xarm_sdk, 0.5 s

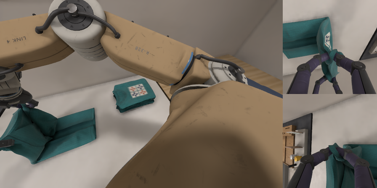R 595 50 176, 60 24 -77, -46 -68 -57, 1, tips 0 1 145, 0 19 145. L 461 131 172, 43 -10 -90, 55 81 17, 1, tips 0 10 146, 0 -7 145. Base. Head -54 49. Camera 71 -66 497, 38 -53 -76, -81 -58 0
right.set_servo_cartesian([594.7, 50.4, 175.5, -143.2, -17.1, -46.5])
right.set_gripper_position(8)
right.move_thumb(0.0, 0.9, 144.7)
right.move_index(0.0, 18.8, 144.8)
left.set_servo_cartesian([461.3, 130.7, 172.2, 169.3, 23.9, 141.4])
left.set_gripper_position(4)
left.move_thumb(0.0, 9.8, 145.7)
left.move_index(0.0, -7.4, 145.4)
base.move(0.0, 0.0, 0.0)
head.move(-54.4, 49.4)

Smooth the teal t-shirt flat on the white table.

right.set_servo_cartesian([598.0, 54.3, 172.9, -144.0, -17.0, -46.3])
right.set_gripper_position(0)
right.move_thumb(0.0, 11.0, 139.3)
right.move_index(0.0, 5.3, 140.8)
left.set_servo_cartesian([464.3, 134.2, 170.8, 170.0, 23.7, 141.7])
left.set_gripper_position(0)
left.move_thumb(0.0, -1.8, 140.3)
left.move_index(0.0, 8.7, 137.6)
base.move(56.5, 79.8, 0.0)
